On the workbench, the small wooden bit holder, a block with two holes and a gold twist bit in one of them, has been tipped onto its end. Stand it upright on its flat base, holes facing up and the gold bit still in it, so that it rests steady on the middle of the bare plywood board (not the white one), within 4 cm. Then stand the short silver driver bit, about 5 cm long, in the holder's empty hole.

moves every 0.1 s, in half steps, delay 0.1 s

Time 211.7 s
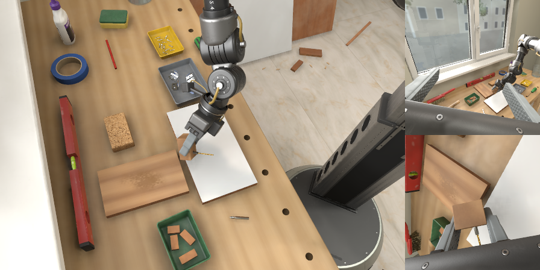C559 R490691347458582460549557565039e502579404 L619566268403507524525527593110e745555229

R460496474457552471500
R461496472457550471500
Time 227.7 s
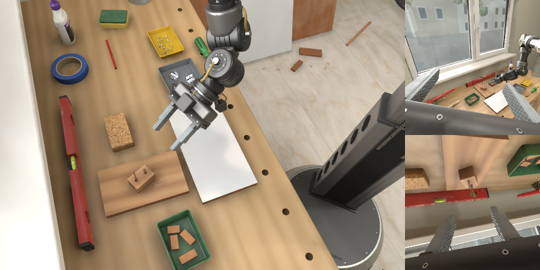C559 R478672345436557449563500422060e502578406 L619566268403507524525527593110e745555229

hold
hold
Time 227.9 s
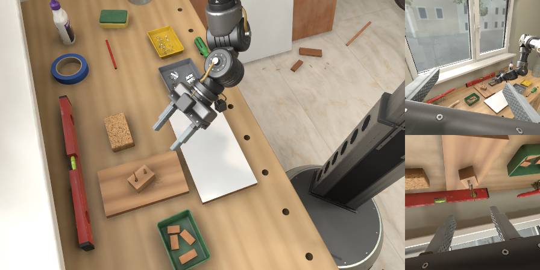C559 R478672345436557449563500422060e502578406 L619566268403507524525527593110e745555229

hold
hold
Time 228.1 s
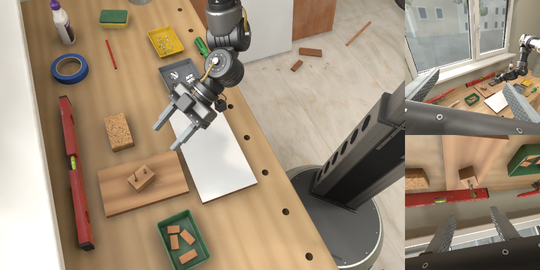C559 R478672345436557449563500422060e502578406 L619566268403507524525527593110e745555229

done
